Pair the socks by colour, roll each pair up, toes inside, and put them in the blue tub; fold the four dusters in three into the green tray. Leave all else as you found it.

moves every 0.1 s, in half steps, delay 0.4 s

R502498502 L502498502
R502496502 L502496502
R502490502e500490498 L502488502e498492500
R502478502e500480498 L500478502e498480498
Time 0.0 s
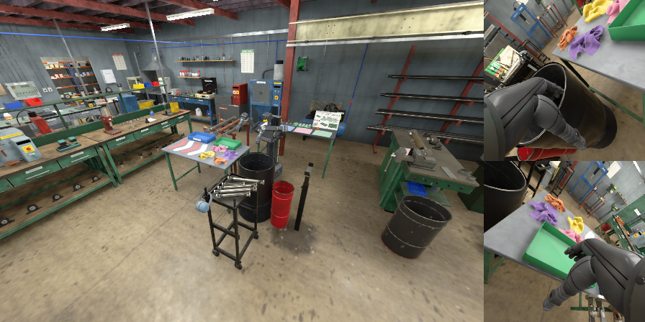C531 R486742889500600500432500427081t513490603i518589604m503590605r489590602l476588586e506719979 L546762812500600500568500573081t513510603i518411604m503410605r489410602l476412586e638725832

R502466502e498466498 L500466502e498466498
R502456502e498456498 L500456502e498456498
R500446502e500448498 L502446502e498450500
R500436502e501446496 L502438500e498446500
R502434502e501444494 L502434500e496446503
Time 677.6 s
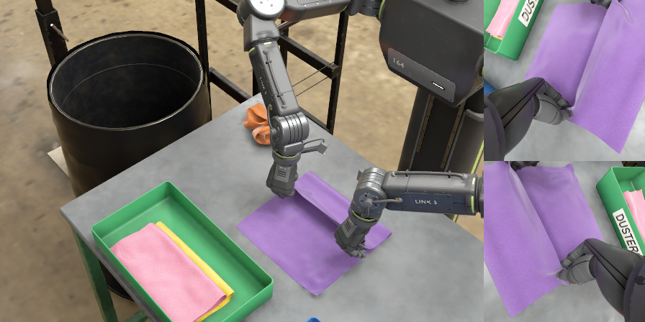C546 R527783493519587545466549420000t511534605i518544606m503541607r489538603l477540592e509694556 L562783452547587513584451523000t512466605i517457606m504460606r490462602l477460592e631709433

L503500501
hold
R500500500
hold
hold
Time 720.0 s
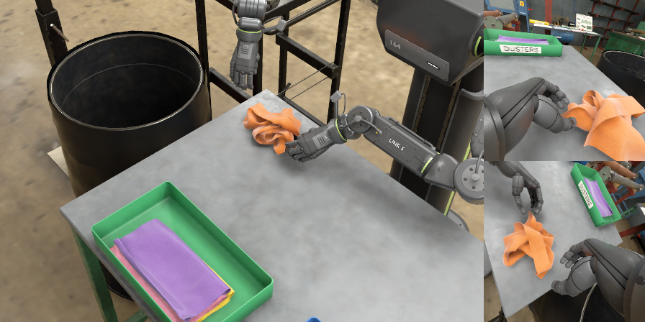C546 R504758569510595529469531410034t512516604i518563605m503563605r489563602l477565592e518700651 L531780532456567559575492566026t513480605i518441605m503442605r489440602l477440592e626752472

hold
hold
Lt500497500i500501500m500503500r500504500l500502500
Lt500495500i500504500m500505500r500506500l500504500
Lt500495500m500505500r500506500l500504500
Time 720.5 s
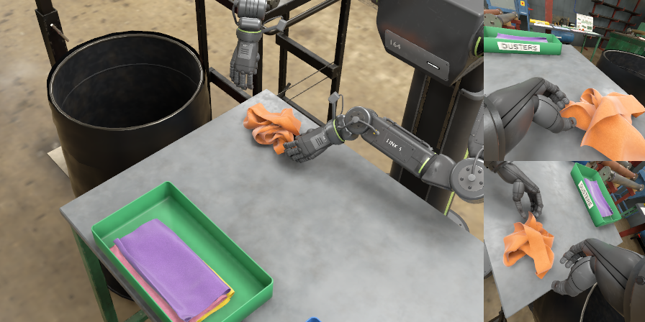C546 R504758569510595529469531410034t512516604i518563605m503563605r489563602l477565592e518700651 L530782533455567559575492566026t513480605i518441605m503442605r489440602l477440592e626754474

Lt500495500i500504500m500505500r500506500l500505500
Lt500496500i500504500m500505500r500506500l500505500
Lt500496500i500504500m500505500r500506500l500506500
Lt500496500i500504500m500505500r500506500l500506500
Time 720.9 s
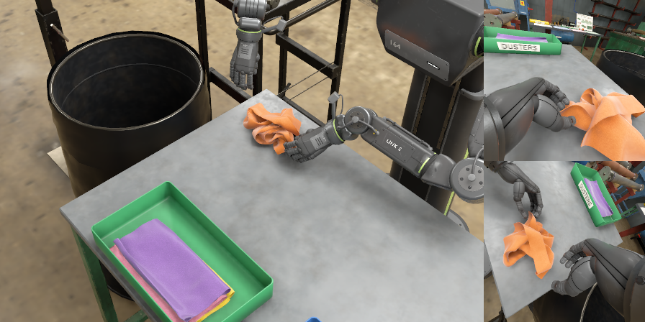C546 R504758569510595529469531410034t512516604i518563605m503563605r489563602l477565592e518700651 L530782533455567559575492566020t513477605i518444605m503445605r489445603l477442592e625754474

Lt500495500i500504500m500505500r500506499l500506500
Lt500495500i500504500m500505500r500506499l500506500
Lt500495500i500504500m500505500r500506500l500506500
Lt500495500i500504500m500505500r500505500l500506499
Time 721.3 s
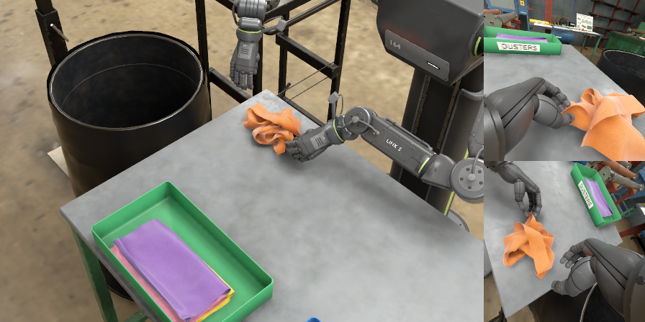C546 R504758569510595529469531410034t512516604i518563605m503563605r489563602l477565592e518700651 L530782533455567559575492566009t513472605i518448605m503451605r489452603l477449592e625754474

Lt500495500i500504500m500505500l500505499
Lt500493499i500505500m500505499
Li500506499
Lt500496499i500507498
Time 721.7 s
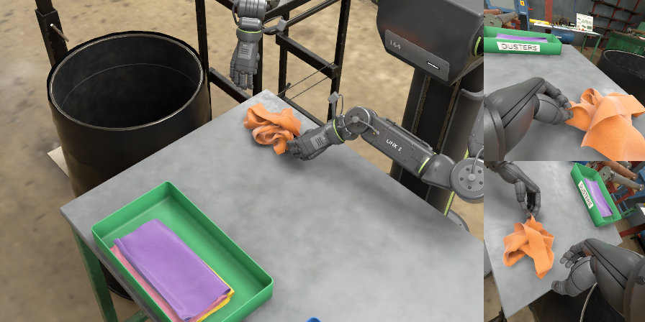C546 R504758569510595529469531410034t512516604i518563605m503563605r489563602l477565592e518700651 L530782533455567559575492566000t513467605i518453605m503457606r489459602l477456592e625754474

Lt500493498i499504499
Lt501486495i499507497m501505497
Lt501480492i499510496m501506496
Lt502478491i499511495m501507496
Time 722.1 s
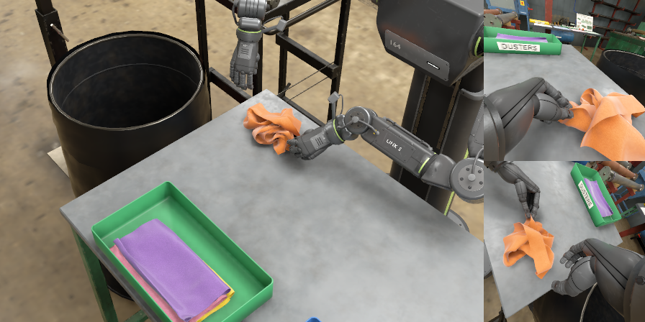C546 R504758569510595529469531410034t512516604i518563605m503563605r489563602l477565592e518700651 L530782533455567559575492566000t513467606i518455606m503459606r489462602l477460591e625754474

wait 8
L503498498
hold
hold
hold
R499494503496504498500 L501486497496500500500e492486493
R498488504493506495500 L500472496494500501500
R494482506488510495500 L499460494491500500500
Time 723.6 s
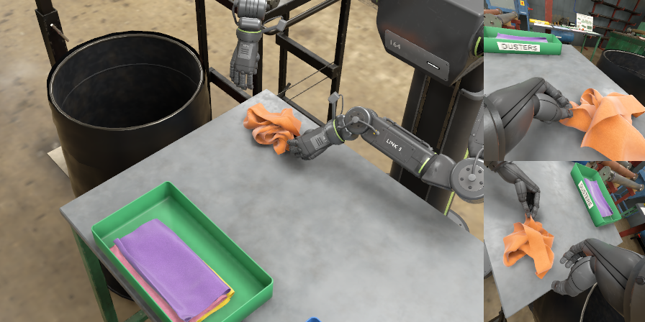C546 R504758569510595529469531410034t512516604i518563605m503563605r489563602l477565592e518700651 L530782533455567559575492566000t513465605i518455606m504460606r489462602l477460591e626754474

R494482506488510495500 L499456494491500500500
R494480506486512496500 L500452491488502500500
R494480506485512494500 L499450489488502500500
R493480504484514493500 L499448489488502500500e478464485
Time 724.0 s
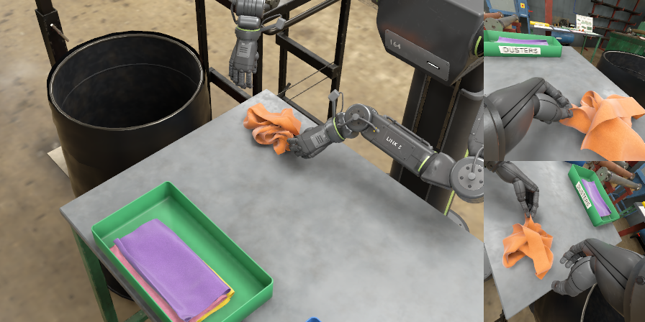C546 R503757569512596526468529410034t512516604i518563605m503563605r489563602l477565592e518700652 L530779532455568558575493566000t513465605i518455606m504460606r489462602l477460591e625752473

R495480503484514493500 L499446489488500500500e476462486
R496480500483516491500 L498444488486500499500
R496480498482516492500 L498442485481498499500
R496478498481518490500 L496440481478498498500
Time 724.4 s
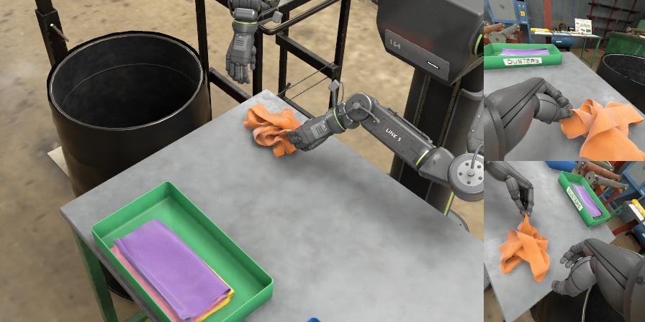C546 R502753570517597517462523410034t512516604i518563605m503563605r489563602l477565592e521702656 L529771531455572554575497566000t513465605i518455606m504460606r489462602l477460591e622748471

R495478496479518491500 L495438480478498498500e471450489
R495480496479520491500 L494438478478498498500e469434486
R496480493478520490500 L496436477478498498500e470418483
R496480493478520490500 L495436475476498498500e471406482
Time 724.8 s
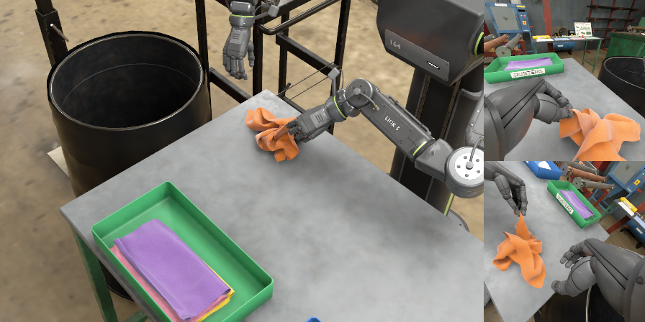C546 R501750570523597506455516412034t512516604i518563605m503563605r489563602l477565592e524704659 L529762528456577546575503566000t513465605i518455606m504460606r489462602l477460591e618741469

R496480493476520490500 L496434472476498498500e473400488
R495480491476522490500 L495434471474496499500e476390490
R497480490475522489500 L495432471474496499500e483380491
R498480488475522489500 L497430470474498499500e488374500
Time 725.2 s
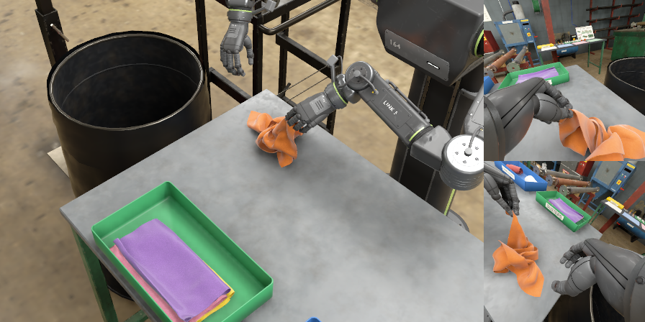C546 R500747568528595490446508416034t512516604i518563605m503563605r489563602l477565592e527707662 L527751524456582535574511566000t513465605i518455606m504460606r489462602l477460591e613731466

R498482488475522489500 L496430468476498498500e496374505
R499482487475522489500 L496430468475496496500e500374512
R500484484475522489500 L496430468473492497500e499374523
R503484480475522489500 L496430468472490495500e502378531
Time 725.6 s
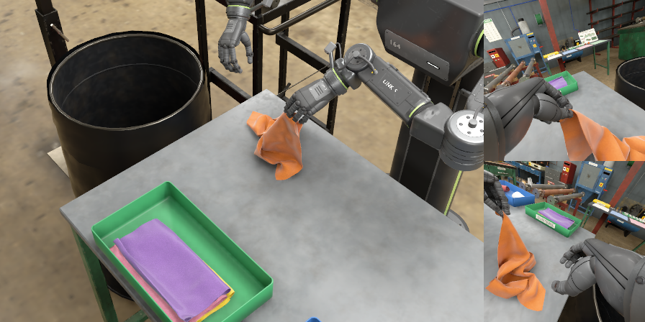C546 R499744566532591473436500423034t512516604i518563605m503563605r489563602l477565592e529709664 L526741519456587522573520565000t513465605i518455606m504460606r489462602l477460591e609713464

R503484477475522489500 L496430468470490496500e506380538
R506484474473522490500 L497432467472490495500e510384545
R508484470473522490500 L496432465471490498500e513390552
R511484466475522489500 L496432465473490497500e516396557
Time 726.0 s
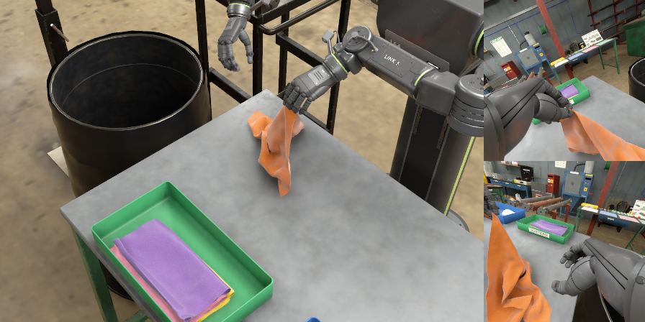C546 R498740563533582454425494434034t512516604i518563605m503563605r489563602l477565592e532711666 L525728512458590504571530564000t513465605i518455606m504460606r489462602l477460591e609686467

R514486464476522490500 L496432465473490497500e517404562
R515488462476522490500 L498434464473490497500e517410566
R515488462476522490500 L498436464473490497500e516428560
R517490461475522489500 L498436464473488497500
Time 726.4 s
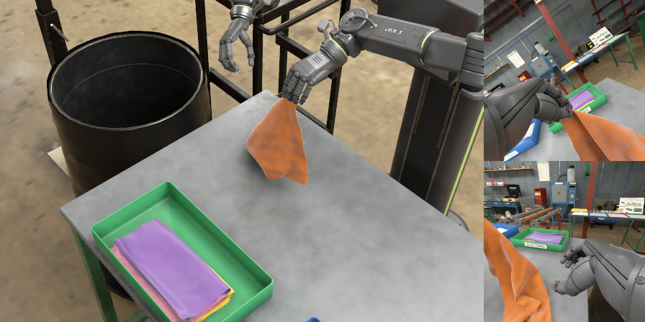C546 R498738558532573440417490445034t512516604i518563605m503563605r489563602l477565592e533712667 L524718506460591489569538562000t513465605i518455606m504460606r489462602l477460591e610671472

R517490461475520489500 L498440464473490497500
R518494462476520490500 L498442464475488496500e506468538
R518494462478520490500 L498444464475488496500e506462547
R519496461478520490500 L499444466476486495500e504466548
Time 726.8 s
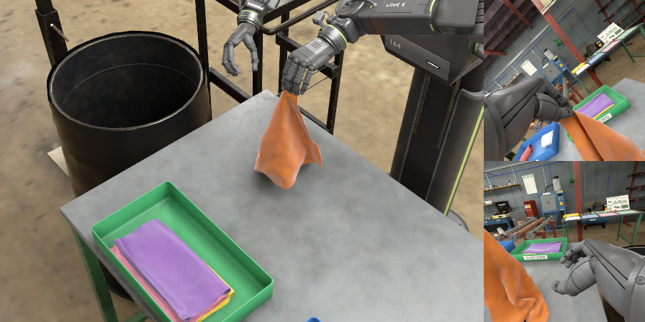C546 R500735551527562427410489457034t512516604i518563605m503563605r489563602l477565592e531711666 L523707500463589472566546559000t513465605i518455606m504460606r489462602l477460591e614655483

R519494461478520490500e462478462 L500446468476486495500e500476537
R521496460478520490500 L502448467478486494500e497486527
R522496458478518490500 L501452465479486496500e495490524
R524496457477518492500 L501454465481486495500e494492522
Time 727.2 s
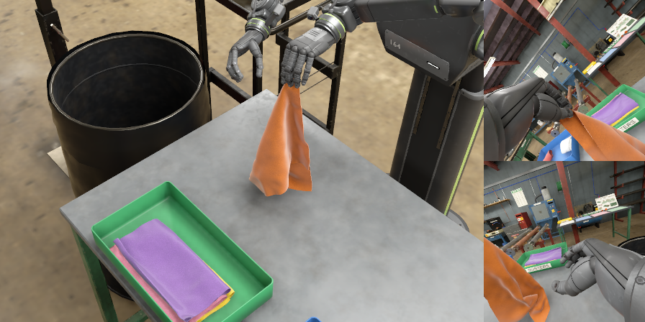C546 R502735544521550416405490470034t512516604i518563605m503563605r489563602l477565592e527709662 L522697493467584457563553556000t513465605i518455606m504460606r489462602l477460591e615649489

R522496458480516493500e461510444 L502456467481488495500e493496516
R523498459480516493500e465532446 L503458469481488495500e492494518
R524498461482516492500e471554450 L502460471482488496500
R523498464482516492500e477564451 L502460471483488498500
